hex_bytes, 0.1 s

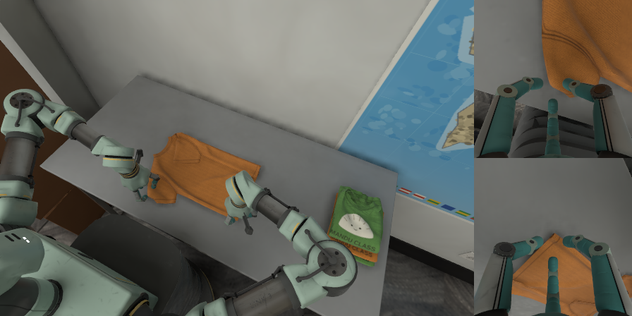R 29 838 293, -1 100 4, -98 -2 21, 37, tips 0 -27 147, 23 13 147, -23 13 147. L -314 838 385, 4 100 3, 86 -5 50, 37, tips 0 27 147, 23 -13 147, -23 -14 147. Base. Camera 888, 2 85 53, 100 -3 0

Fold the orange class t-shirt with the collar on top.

7FD817862800800800BD38008008008008008008008008007FA7FF8607F47FB7FFBCB800800800800800800800800800800800800
